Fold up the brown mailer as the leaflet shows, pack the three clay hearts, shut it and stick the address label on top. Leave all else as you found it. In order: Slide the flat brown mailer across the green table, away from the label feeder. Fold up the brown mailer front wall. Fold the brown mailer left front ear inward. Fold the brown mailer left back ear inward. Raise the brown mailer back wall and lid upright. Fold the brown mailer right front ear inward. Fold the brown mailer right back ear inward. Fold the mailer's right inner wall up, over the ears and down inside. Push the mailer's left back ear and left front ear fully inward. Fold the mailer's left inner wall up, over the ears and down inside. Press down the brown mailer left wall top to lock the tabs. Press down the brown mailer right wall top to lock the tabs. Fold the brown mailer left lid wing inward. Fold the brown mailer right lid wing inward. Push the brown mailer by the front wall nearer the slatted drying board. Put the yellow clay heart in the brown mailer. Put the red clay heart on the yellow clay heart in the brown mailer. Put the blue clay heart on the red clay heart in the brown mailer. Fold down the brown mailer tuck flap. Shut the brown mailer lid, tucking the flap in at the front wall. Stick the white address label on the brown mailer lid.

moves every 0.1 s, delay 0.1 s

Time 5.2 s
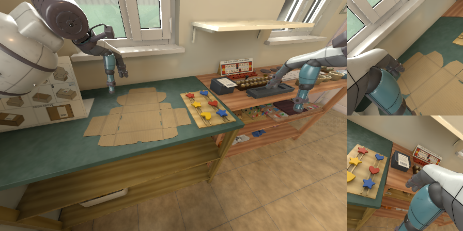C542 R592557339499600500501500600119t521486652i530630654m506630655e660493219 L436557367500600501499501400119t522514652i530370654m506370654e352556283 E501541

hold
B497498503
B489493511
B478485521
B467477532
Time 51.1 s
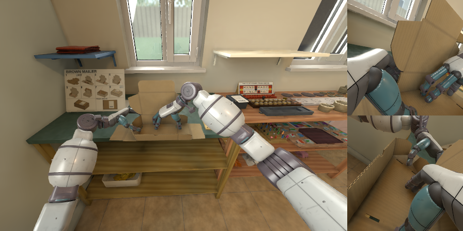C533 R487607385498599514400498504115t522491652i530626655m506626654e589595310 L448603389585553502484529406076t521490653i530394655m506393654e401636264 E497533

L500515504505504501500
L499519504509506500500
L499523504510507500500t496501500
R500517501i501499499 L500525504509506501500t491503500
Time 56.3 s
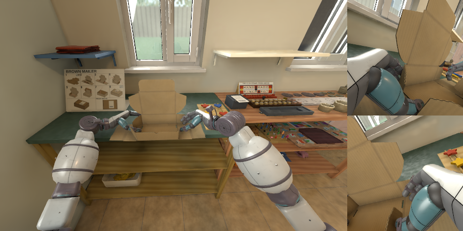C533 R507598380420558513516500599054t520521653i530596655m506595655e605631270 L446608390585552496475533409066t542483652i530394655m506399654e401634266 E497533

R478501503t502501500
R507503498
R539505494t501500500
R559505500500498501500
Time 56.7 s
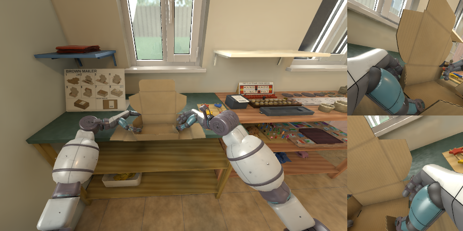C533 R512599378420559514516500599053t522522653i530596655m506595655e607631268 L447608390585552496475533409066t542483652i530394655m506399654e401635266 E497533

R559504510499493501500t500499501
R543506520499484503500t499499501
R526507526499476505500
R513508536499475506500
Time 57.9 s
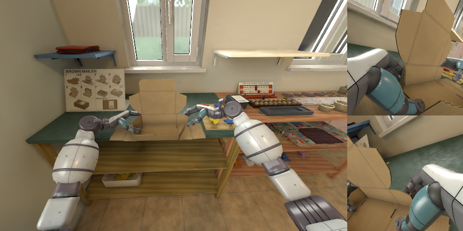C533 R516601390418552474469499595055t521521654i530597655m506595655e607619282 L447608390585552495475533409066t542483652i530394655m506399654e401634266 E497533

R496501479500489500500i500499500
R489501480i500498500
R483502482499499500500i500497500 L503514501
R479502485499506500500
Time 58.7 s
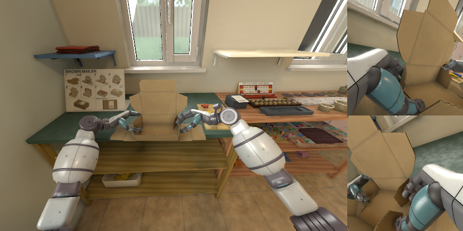C533 R503601379416552482479500598053t521521654i529594655m506595655e607625275 L447608390585552495474533409065t542483652i530395655m506399654e401634266 E497533

R472505502500512499500t501500499i501501500
R472506503500511498500
R472506504500509497500i500501500
R481505504500506498500m500502500
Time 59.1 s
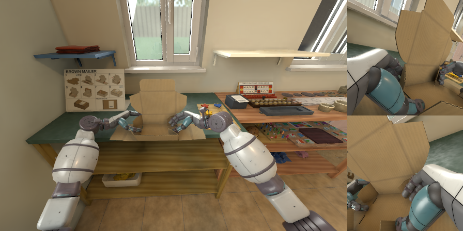C533 R491603380416554496496500600053t521522653i530595655m506594654e601629275 L447608390585552496475533409067t543483652i529394654m506399654e401634266 E497533

R493503503
R515503503
R534503504t500499501
R546502504m500502500
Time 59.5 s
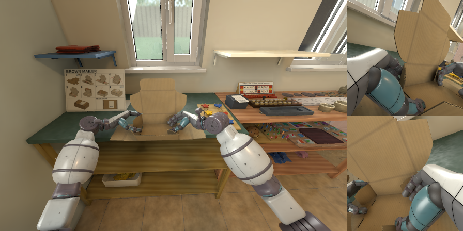C533 R497603380416555497497500600053t522521653i530595655m506595654e604629273 L447608390585552496476533409067t543483652i529394655m506399654e401635265 E497533

R548500503m500501500
R551496502502499500500
R553492501505497499500m500499500
R537494500504498499500
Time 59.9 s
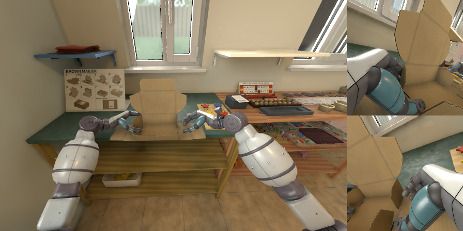C533 R518601380417555498495496600055t522520654i530595655m506596654e617625267 L447608390585552496476533409066t543483652i530394655m506399654e401635266 E497533

R515499501
hold
hold
hold
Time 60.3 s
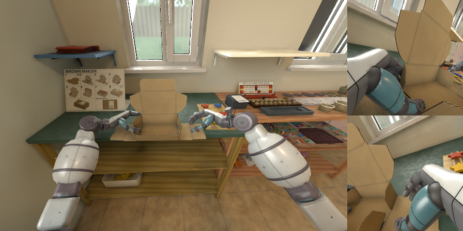C533 R522600380417555498494495600054t522520654i530595655m506595654e619624265 L447608390585552496475533409066t543483652i530394655m506399654e401635266 E497533

hold
R500501501
R500500500
hold
hold
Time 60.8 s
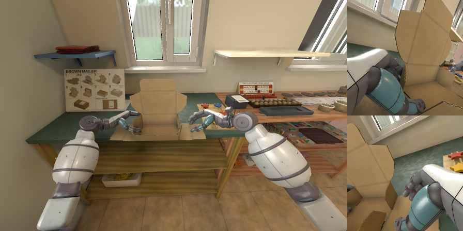C533 R522600380417555498494495600054t522520654i530595655m506595654e619623265 L447608390585552496475533409066t543483652i530394655m506399654e401634266 E497533

hold
R504500495511495497500
R509498488521490495500
R510498485525488494500
R507499485525488495500
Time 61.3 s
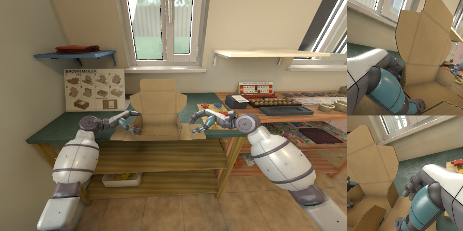C533 R524599376420559502485477596054t522520654i530595655m506595654e623624260 L447608390585552496475533409066t543483652i530394655m506399654e401634266 E497533

R505499485526488495500
R505499484526488495500
R506499485525488495500
R505500485525488495500
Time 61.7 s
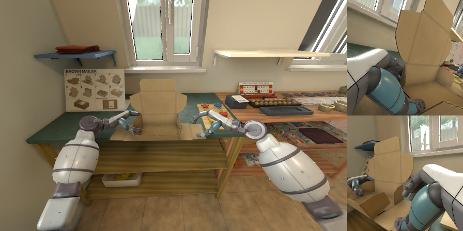C533 R527598370423563513468445577054t522520654i530595655m506595654e625626252 L447608390585552496475533409066t543483652i530395655m506399654e401634266 E497533

R505500484525488494500
R505500484525487494500
R505502484525487494500
R504509485524488495500
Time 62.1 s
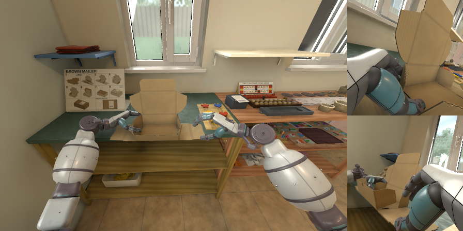C533 R530597363426563524452425546054t522520654i530595655m506595654e622631247 L447608390585552496475533409066t543483652i530395655m506399654e401635266 E497533

R503528490518491496500
R502545495510494498500
R500537499
R500516501
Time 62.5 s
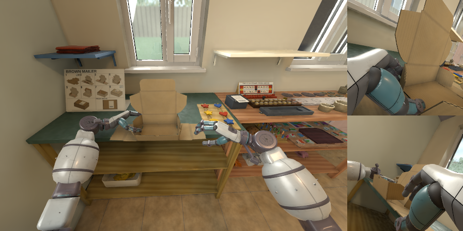C533 R531609359426560530445420522054t522520654i530595655m506595654e614639240 L447608390585552496475533409066t543483652i530395655m506399654e401634266 E497533

hold
hold
R500502506t500502500i500498500m500498500 L504512500507500501500
R500502512t500506500i500495500m500495500 L503511500510500501500
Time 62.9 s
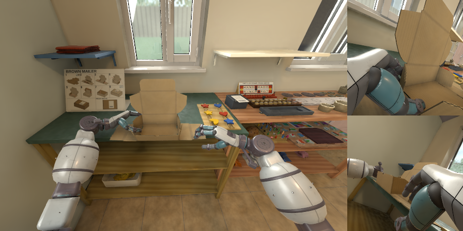C533 R531610359426560530444420522054t522520654i530595655m506595654e614639241 L447608390585552496475533409066t543483652i530395655m506399654e401635266 E497533

R501501515 L503511501
R501501515t500505500i500495500m500495500
R501501514t500505500i500496500m500495500 L504512501
R500499514500501499500t500507498i500495499m500498499
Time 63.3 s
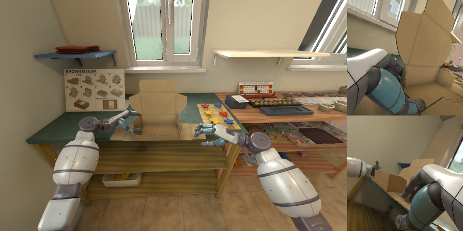C533 R532610365426560530444420523041t522527654i530588655m506588654e613638246 L447608390585552498475538411066t544483652i529396655m506399654e402635265 E497533

R498484510498501494500t500501499i500499500m500499500
R495467506496500489500t500503499i500498500m500499500
R491456504495500486500t500511498i500494499m500496499
R485458503493500485500t501519496i500488497m500494498
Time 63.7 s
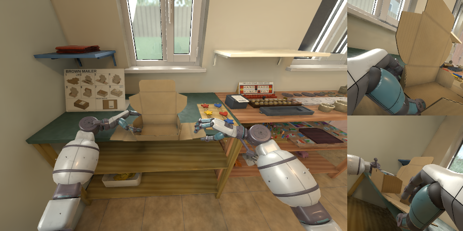C533 R530599367434570527435429526032t522533652i530584654m506586654e620628256 L447608390585552498475538411066t544483652i529396655m506399654e402635265 E497533

R479461503493501484500t501514497i500492498m500496499
R474464503494501485500t499490503i500507502m500503502
R470468503494500486500t498482504m500504502
R467472503495500488500t498482503 L504512501504500502500
